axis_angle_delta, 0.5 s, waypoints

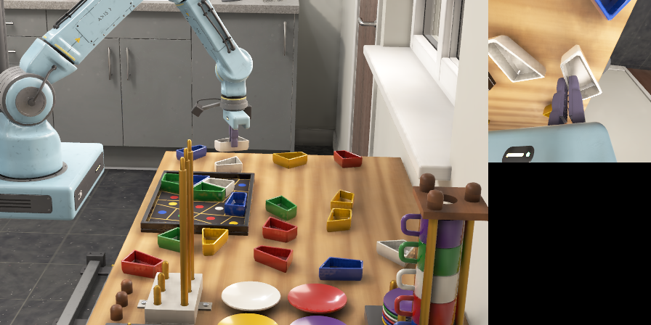R 509 248 52, 0 0 -100, -33 95 0, 3. Base. Camera 633 -1724 678, -5 94 -33, 100 5 1

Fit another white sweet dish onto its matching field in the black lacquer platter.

position: -0.5 -7.3 2.2; rotation: 0.01 0.00 -1.00 29.0; gripper: 0.0
